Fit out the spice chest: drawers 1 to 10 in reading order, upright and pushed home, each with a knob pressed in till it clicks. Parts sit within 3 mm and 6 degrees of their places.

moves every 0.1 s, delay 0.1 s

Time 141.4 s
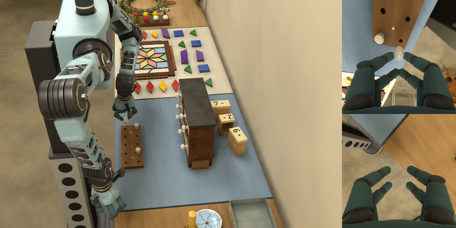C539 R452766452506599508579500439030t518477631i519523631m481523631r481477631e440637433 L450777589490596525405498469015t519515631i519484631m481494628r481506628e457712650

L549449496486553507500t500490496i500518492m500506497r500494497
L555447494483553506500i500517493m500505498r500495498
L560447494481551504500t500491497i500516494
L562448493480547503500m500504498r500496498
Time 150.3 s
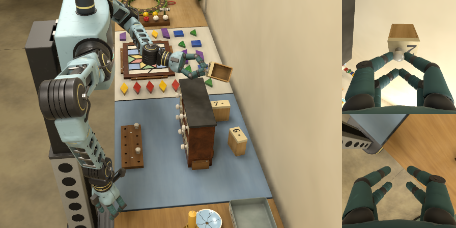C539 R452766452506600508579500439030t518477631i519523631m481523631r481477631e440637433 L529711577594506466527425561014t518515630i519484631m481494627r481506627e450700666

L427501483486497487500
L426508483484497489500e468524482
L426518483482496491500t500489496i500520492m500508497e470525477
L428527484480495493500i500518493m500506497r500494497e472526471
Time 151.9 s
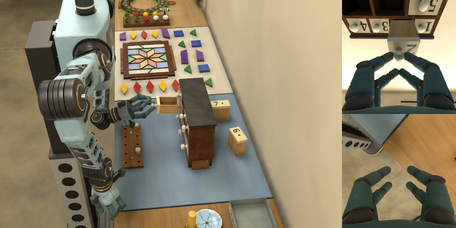C539 R452766452506599508579500439030t518477631i519523631m481523631r481477631e440637433 L480747569594467510489500599015t519515631i519484631m481493628r481507628e426726629

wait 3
L500500501
L501501501
hold
hold
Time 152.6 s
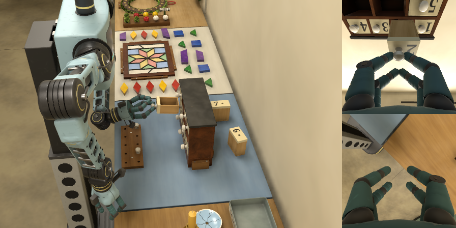C539 R452766452506599508579500439030t518477631i519523631m481523631r481477631e440637433 L480747569594467510489500599015t519515631i519484631m481493628r481507628e426726629

hold
L503499502500500497500
L506499502500500494500t500493497i501513495m500502499r500498499
L508499502500500494500i501513495
L507500502i501513495
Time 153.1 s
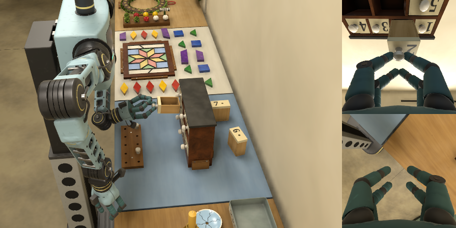C539 R452766452506599508579500439030t518477631i519523631m481523631r481477631e440637433 L481747569593464510489500599015t519515631i519484631m481493628r481507628e427726628

L508500502t500491497i501516494m500505498r500495498
L509500502t500489496i501518492m500507496r500493496
L510500502i501519492m500508496r500492496
L510500502500500501500i501519492
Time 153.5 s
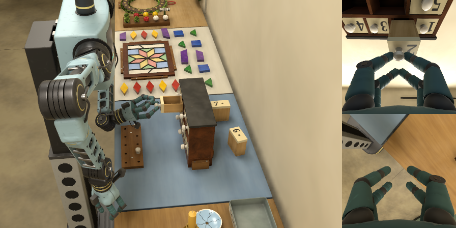C539 R452766452506599508579500439030t518477631i519523631m481523631r481477631e440637433 L484747569592461510489500599015t519515631i519484631m481494628r481506628e429727628

L508501502i501519492
Lt500488496i501519492
hold
hold
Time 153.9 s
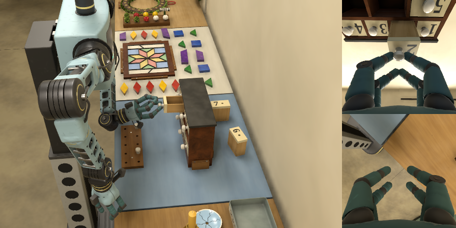C539 R452766452506599508579500439030t518477631i519523631m481523631r481477631e440637433 L487747570592462510489500599015t519515631i519484631m481494628r481506628e430727628

Lt499489496i501518492m500507497r500493497
L500499501t499490496i501517493m500506497r500494497
L507500502i501517494m500505498r500495498
L515501503500500501500t500490497i501516494
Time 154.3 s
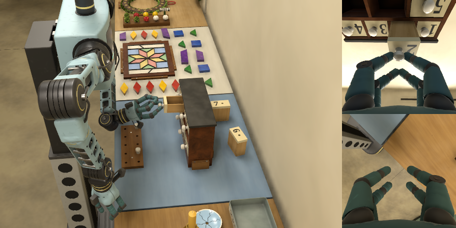C539 R452766452506599508579500439030t518477631i519523631m481523631r481477631e440637433 L487747570592462510489500599015t518515631i519484631m481494628r481506628e430727628

L525503504500500502500i501516494
L532504504500500503500t500491497i501516494m500505498r500495498
L536503505i501515494m500504498r500496498
L535502505t500493497i501514495m500502499r500498499
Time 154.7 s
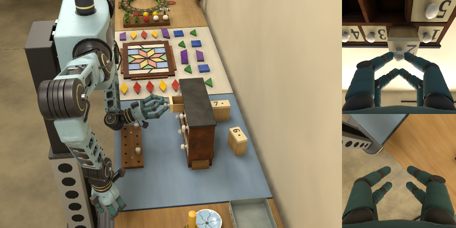C539 R452766452506599508579500439030t518477631i519523631m481523631r481477631e440637433 L495748570593464510489500599015t518515631i519484631m481494628r481506628e433726628

L529501504i501513495m500501499r500499499
L522500504t500495499i501509497m500501500r500499500
L514500502t500498500i500503499m500501500r500499500
L509499502t500501500i500499500m500499500r500501500
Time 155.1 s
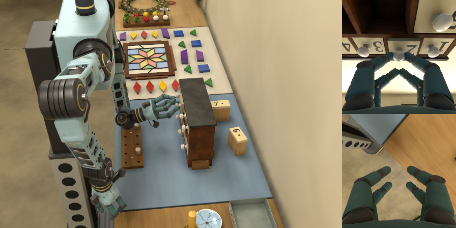C539 R452766452506599508579500439030t518477631i519523631m481523631r481477631e440637433 L506749572593465510489500599015t518515631i519484631m481493628r481507628e437726628

Lt500503500i500497500m500497500r500503500
L502500502t500505500i500495500m500495500r500505500
Lt500508500i500492500m500488502r500512502
Lt500505500i500495500m500488502r500512502
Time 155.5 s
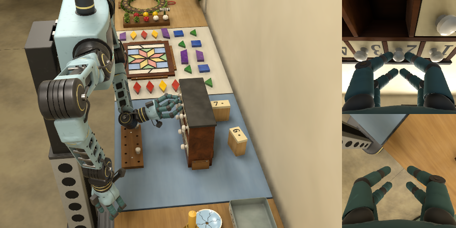C539 R452766452506599508579500439030t518477631i519523631m481523631r481477631e440637433 L508749572593465510489500599022t518519631i519481631m481490628r481510628e439726628

Li500498500m500490502r500510502
L498500500m500494501
L494500500r500503501
L488500499
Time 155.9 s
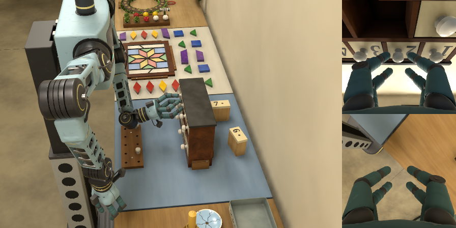C539 R452766452506599508579500439030t518477631i519523631m481523631r481477631e440637433 L508749572593465510489499599032t518524631i519476631m481479630r481521630e439726628

L481500499
L477501499498500501500
L477500501490503504500r500501500
L479500504481507509500e490497517
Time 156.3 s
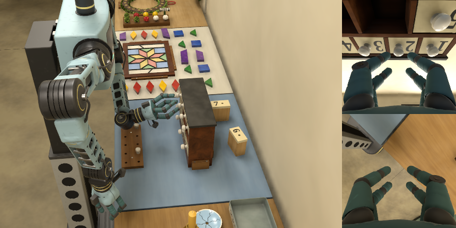C539 R452766452506599508579500439030t518477631i519523631m481523631r481477631e440637433 L503749571593465510489500599031t518524631i519476631m481478631r481523631e436726628

L481501507471511514500m500499501
L482503510464514518500
L483505511459514521500m500499500
L486506511457513524500
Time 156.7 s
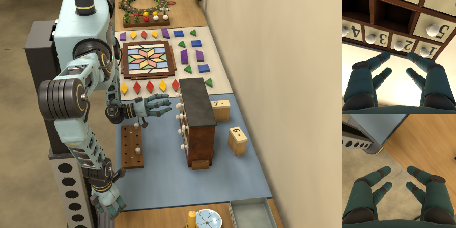C539 R452766452506599508579500439030t518477631i519523631m481523631r481477631e440637433 L496750573598482507498528596031t518524631i519476631m481477631r481523631e432724636

L488509510457511526500
L490511508458509528500
L492513507460507530500
L493514507462505532500e502475535
